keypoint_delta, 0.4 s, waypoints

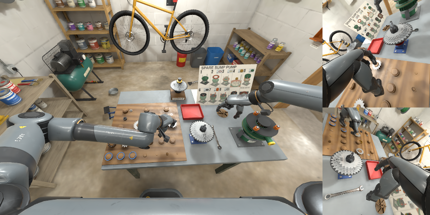R 357 498 377, 1 100 0, -80 1 61, 50, tips 16 1 124, 28 91 125, 6 44 75, -13 40 66. L 28 565 307, 0 100 -1, -63 -1 -78, 29, tips 17 -15 109, 27 -78 110, 6 -44 75, -13 -40 67. Base. Head 0 50. Camera 706, 0 77 64, 100 0 0

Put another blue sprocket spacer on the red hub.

R500500500497500503504500497t500501500i500500500m500500500r500500500 L351570487502500496494499512t500501500i500499500m500500500r500500500 B500500500 E500500
